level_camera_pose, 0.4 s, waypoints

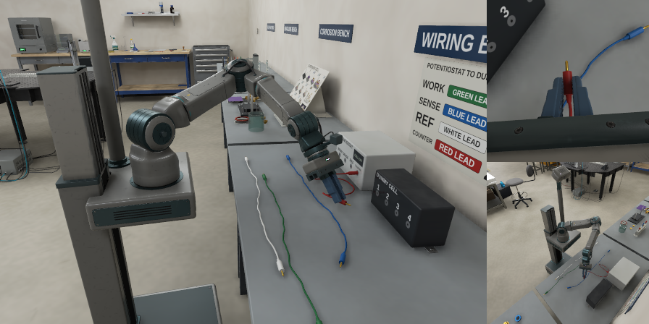R 259 445 783, 41 78 -47, -75 0 -66, 11. Base. Camera 1375, 0 40 92, 100 1 0
R565611446541578453425500434011 B500500500

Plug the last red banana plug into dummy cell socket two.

R571611446558578476461500408000
